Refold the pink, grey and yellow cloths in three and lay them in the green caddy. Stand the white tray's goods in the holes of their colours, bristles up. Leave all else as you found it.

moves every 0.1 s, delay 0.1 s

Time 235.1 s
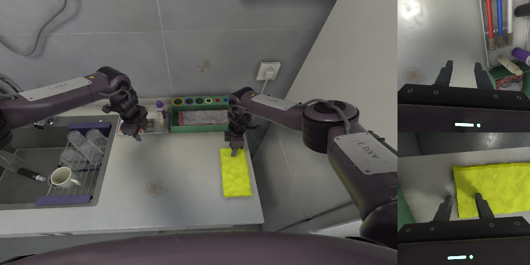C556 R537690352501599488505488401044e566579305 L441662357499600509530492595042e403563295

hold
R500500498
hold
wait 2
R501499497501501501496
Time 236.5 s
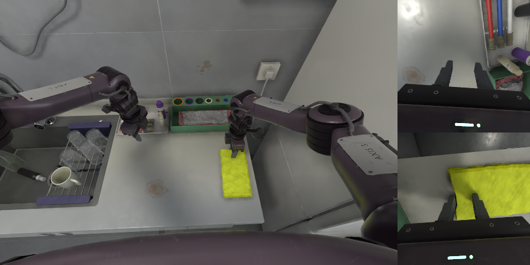C556 R537690349500599488504488401032e569580304 L441662357499600509530492595042e403563295

hold
R500499498500500500496
hold
R500499499500500500496
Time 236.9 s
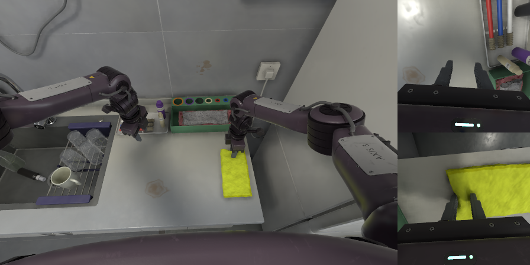C556 R537690349500599488504488401024e569580304 L441662357499600509530492595042e403563295

hold
hold
R501500497502500500496
R501500496504499499500
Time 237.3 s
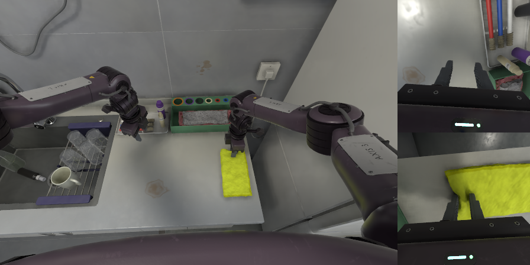C556 R537690349500599488504488401017e570580304 L441662357499600509530492595042e403563295

R501500495503499499496
R501499496501500500500
R501500497500500500497
R500500498500500500500
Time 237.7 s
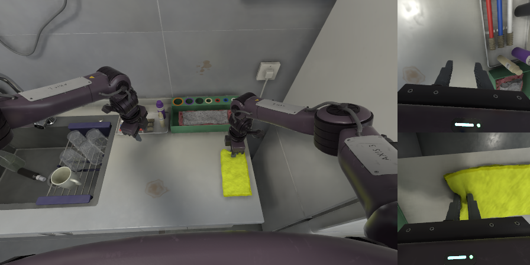C556 R537690348501600491504491400011e572579304 L441662357499600509530492595042e403563295

R500500498500500500497
hold
hold
hold
R500500499500500500497
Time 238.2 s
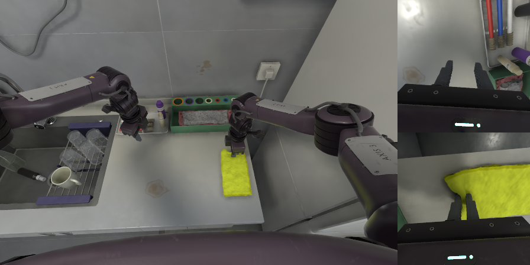C556 R537690348501600491505491401009e572579304 L441662357499600509530492595042e403563295

R500500499500500500506
R500501499501500500506
hold
hold
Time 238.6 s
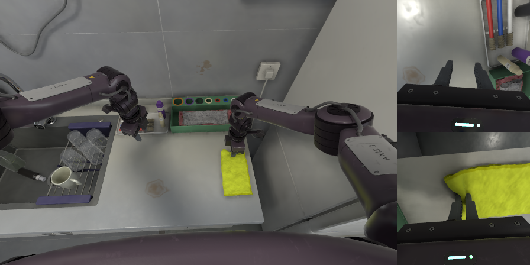C556 R537690348501600492505491400007e573579304 L441662358499600509530492595042e403563295

hold
hold
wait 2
R501494497501499501500
R500487495502499501500
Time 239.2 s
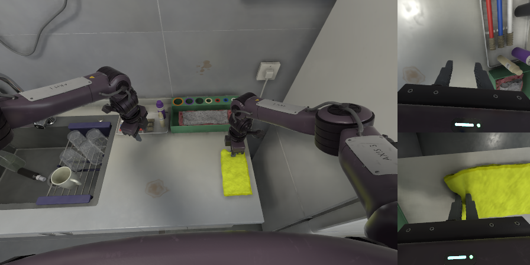C556 R538688347501600493505493400007e574579303 L441662357499600509530492595042e403563295

R500481494503498501500
R499476493503497501500
R498474493503493501500e514484501
R496474493503489500500
